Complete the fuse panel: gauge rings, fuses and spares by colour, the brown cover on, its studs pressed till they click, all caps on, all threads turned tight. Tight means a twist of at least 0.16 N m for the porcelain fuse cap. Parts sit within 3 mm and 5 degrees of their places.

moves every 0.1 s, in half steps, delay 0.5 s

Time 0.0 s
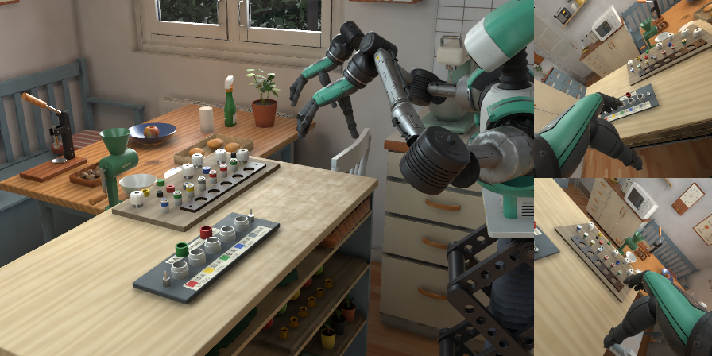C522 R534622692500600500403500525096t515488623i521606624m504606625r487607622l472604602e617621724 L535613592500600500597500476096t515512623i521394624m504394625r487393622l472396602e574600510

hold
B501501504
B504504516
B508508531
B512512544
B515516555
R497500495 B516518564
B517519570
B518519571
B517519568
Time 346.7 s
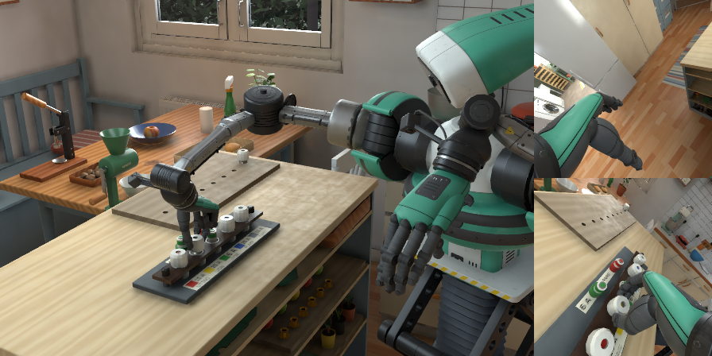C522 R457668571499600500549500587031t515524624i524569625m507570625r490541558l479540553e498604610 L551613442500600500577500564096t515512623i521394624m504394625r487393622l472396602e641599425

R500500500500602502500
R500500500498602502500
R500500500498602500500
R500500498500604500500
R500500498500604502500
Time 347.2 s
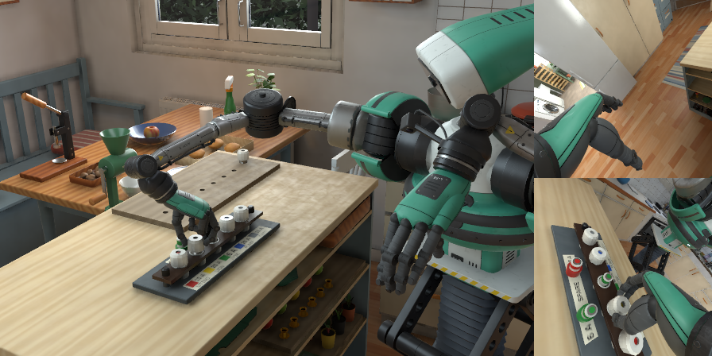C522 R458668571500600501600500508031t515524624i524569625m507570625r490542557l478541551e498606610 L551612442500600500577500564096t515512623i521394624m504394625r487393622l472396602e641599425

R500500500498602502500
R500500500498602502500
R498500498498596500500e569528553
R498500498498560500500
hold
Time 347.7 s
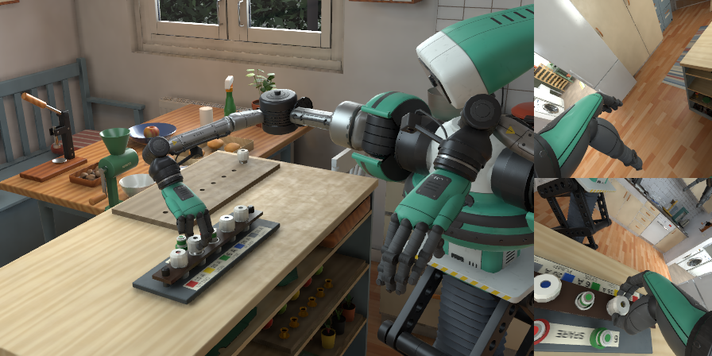C522 R458668571500600501562501422031t516524624i524569625m507570625r490542556l478541551e508610627 L551612442500600500577500564096t515512623i521394624m504394625r487393622l472396602e641599425

hold
R498500498500500500500
hold
hold
R498498500t500512497i499495499m500495498
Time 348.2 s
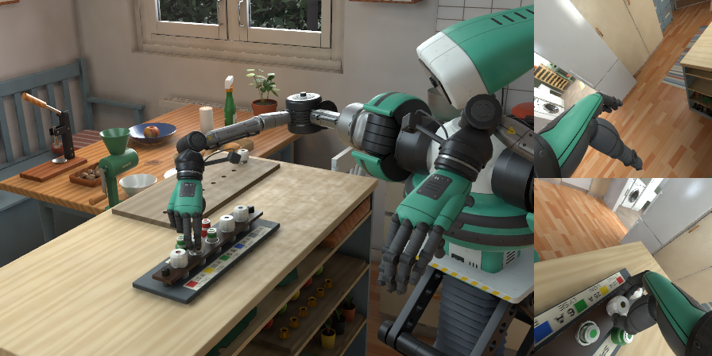C522 R458668571500600500492500400031t516523624i524568625m507570625r490542556l478541551e524616643 L551612442500600500577500564096t515512623i521394624m504394625r487393622l472396602e641600425

Rt500504499i500498499m500498499
R498496500t500499500i500501500m500501500
R500496500500492500500t500499500i500501500m500501500
R500496500500454500500t500499500i500502500m500502500
R500496500502412500500t500498500i500502500m500503500
R500496500502394498500t500496500i500504500m500504500
R500496500500390498500e425468423
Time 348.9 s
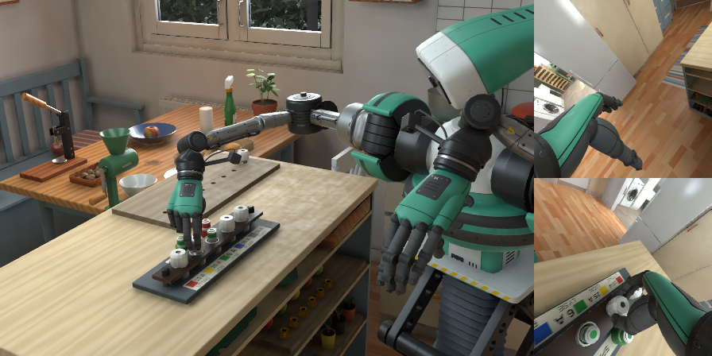C522 R458668570500600500492500400032t516522624i525569625m507570625r490542556l478541551e524616643 L551612442500600500577500564096t515512623i521394624m504394625r487393622l472396602e641600425

R500496500500390498500t500498500r500499502l500499502
R500494500502390498500t499500500i499501500m500501500r500499504e439470415
R502496500502388498500i499501500l500498505
R500494500502388500500r500499506l500499503
R500498500502390498500
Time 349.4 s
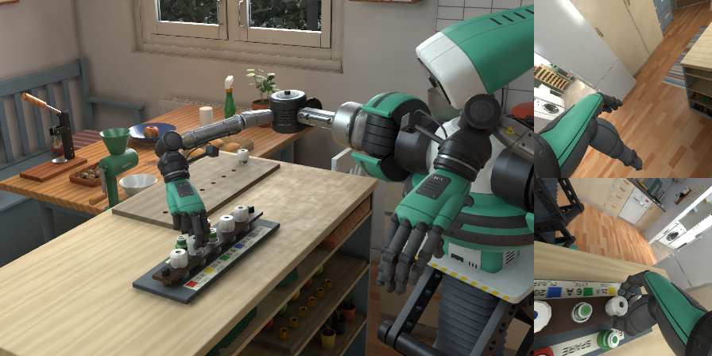C522 R458667571499600500553500415040t516518624i525573625m507574625r490542556l478541551e514612634 L551612442500600500577500564096t515512623i521394624m504394625r487393622l472396602e641599425

R500498500502390498500r500499505l501500502
R502500500502390500500i500501500r500500502e490480474
R502500500502390500500r500500502
R500498500502390500500l500500502e502482504
R500498500502390500500
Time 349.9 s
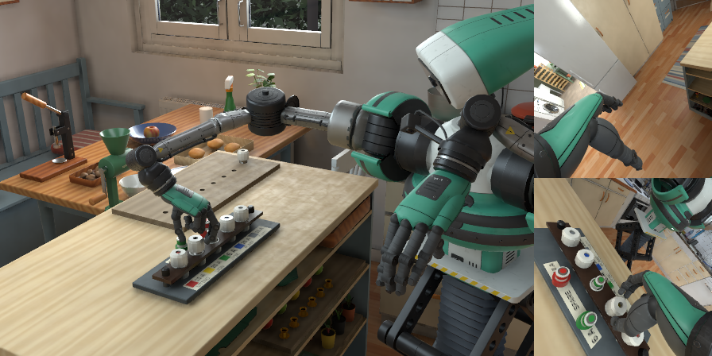C522 R457666570499600499600501503043t515518624i524575625m507576625r490541562l478539556e500606614 L551613442500600500577500564096t515512623i521394624m504394625r487393622l472396602e641599425

R502498500502390500500
R502500502502390500500
R500502500502390500500
R502504500500392500500
R502504500500392500500
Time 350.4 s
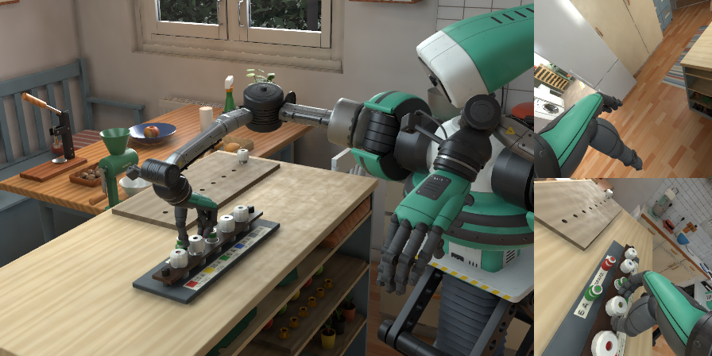C522 R457666570500600499539501592043t515518624i524576625m507576625r490540566l478539559e499602610 L551612442500600500577500564096t515512623i521394624m504394625r487393622l472396602e641599425

R502504498500392500500
R502504498498392500500
R500502500498390500500
R500504502498390500500
R502504502498398502500
